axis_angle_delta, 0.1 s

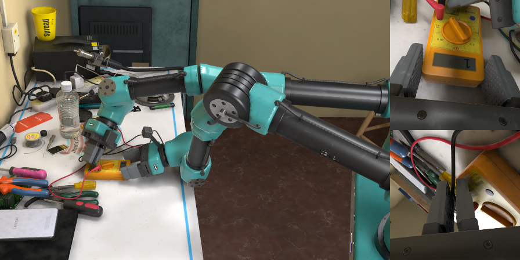R 880 26 799, 18 69 -70, -45 -57 -68, 7. L 781 -7 780, 90 29 -32, 30 -95 0, 69. Camera 305 1140 1636, 21 -84 -51, -96 -27 5

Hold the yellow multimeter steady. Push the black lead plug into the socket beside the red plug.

right position: -0.1 0.0 -0.2; rotation: -0.94 -0.28 0.20 0.2; gripper: 0.0
left rotation: -0.04 0.31 0.95 0.1; gripper: 5.6
